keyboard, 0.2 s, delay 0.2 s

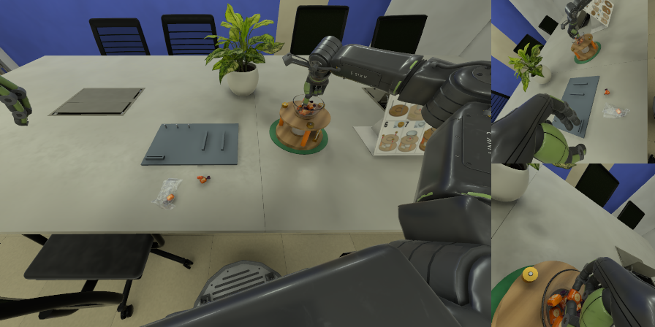R 238 348 602, 0 100 0, 38 0 93, 7, tips 17 31 107, 18 62 107, 6 44 67, -10 41 59, -22 40 54. L -409 166 227, 0 100 0, -72 0 -70, 29, tips 15 -25 125, 24 -68 125, 7 -69 125, -10 -40 66, -21 -39 59. Base. Head -16 50. Camera 506, 0 77 64, 100 0 0

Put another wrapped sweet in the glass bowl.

R> x1 thumb 1 -2 1 index 0 2 1
